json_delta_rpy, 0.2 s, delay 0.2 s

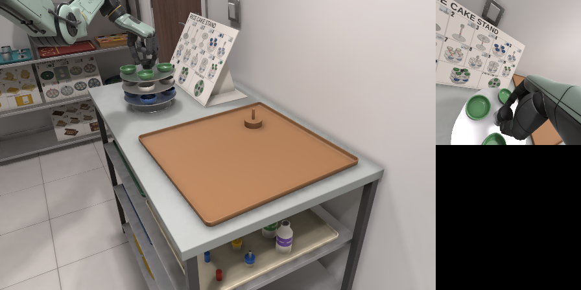R 679 356 181, 0 0 -100, 64 -77 0, 20, tips 15 29 149, 23 81 150, 8 54 84, -13 50 74. Base. Camera -34 -709 562, 61 61 -51, 69 -72 -3

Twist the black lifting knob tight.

{"arm": {"grip": 0.23, "thumb": {"thumb_x": -1.7, "thumb_y": -2.6, "thumb_z": -0.1}, "index": {"index_x": 2.3, "index_y": 2.7, "index_z": 0.0}}}
